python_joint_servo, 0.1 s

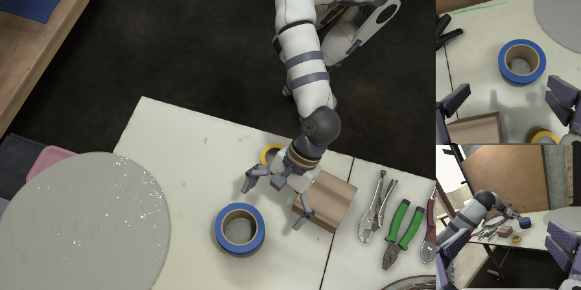R joints 144 59 96 144 63 17 74, 325 27 340, 30 95 -7, 90 -31 -30, 120. L joints 150 4 -67 86 -89 54 -71, 510 569 113, 52 23 -82, 40 -91 0, 120. Torso joints 319. Camera 630 749 921, -9 -41 -91, -91 41 -10
right.servo_j([2.511, 1.033, 1.677, 2.506, 1.102, 0.296, 1.283])
right.gripper.move(0.120)
left.servo_j([2.616, 0.078, -1.166, 1.498, -1.559, 0.936, -1.239])
left.gripper.move(0.120)
torso.move(0.319)

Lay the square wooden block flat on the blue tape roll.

right.servo_j([2.505, 1.034, 1.678, 2.508, 1.095, 0.298, 1.287])
left.servo_j([2.688, 0.059, -1.190, 1.669, -1.577, 0.926, -1.306])
torso.move(0.320)
